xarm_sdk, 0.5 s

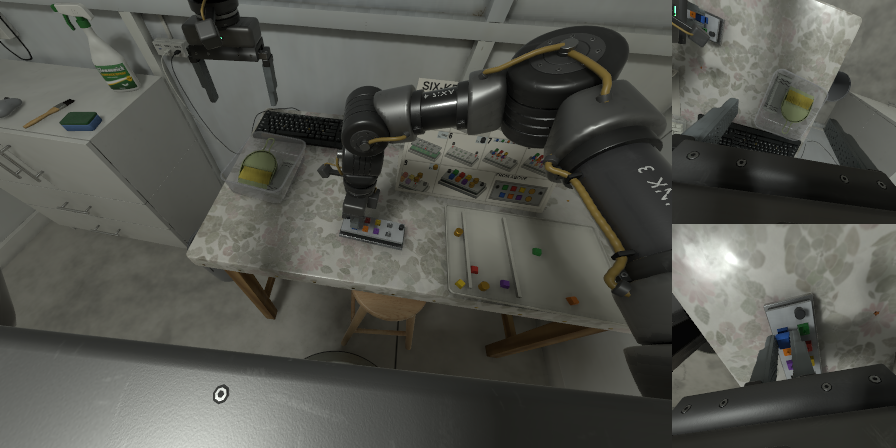R 498 -6 66, 0 0 -100, 99 -16 0, 17. L 588 235 325, 0 0 -100, 0 100 0, 110. Base. Camera 121 7 602, 56 5 -83, 10 -100 0
right.set_servo_cartesian([498.1, -6.0, 66.0, -179.9, 0.1, 80.5])
right.set_gripper_position(131)
left.set_servo_cartesian([588.0, 234.8, 325.0, -180.0, 0.0, 180.0])
left.set_gripper_position(850)
base.move(0.0, 0.0, 0.0)

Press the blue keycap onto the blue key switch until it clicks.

right.set_servo_cartesian([497.1, -5.5, 57.7, -179.9, 0.1, 80.5])
right.set_gripper_position(0)
left.set_servo_cartesian([587.8, 234.7, 325.1, -180.0, 0.0, 180.0])
